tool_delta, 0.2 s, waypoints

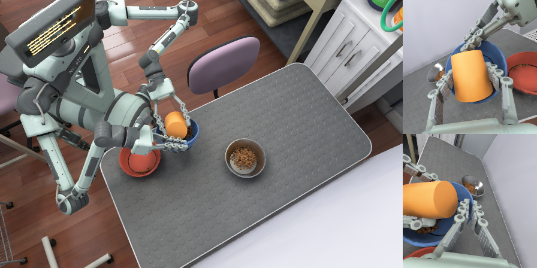R -55 780 276, 86 51 5, 21 -27 -94, 5. L -76 800 353, 38 41 -83, -92 18 -34, 72. Camera 1779, 1 93 38, 100 -1 0

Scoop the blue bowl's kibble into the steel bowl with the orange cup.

R496503502504501507496 L499502504498482504490
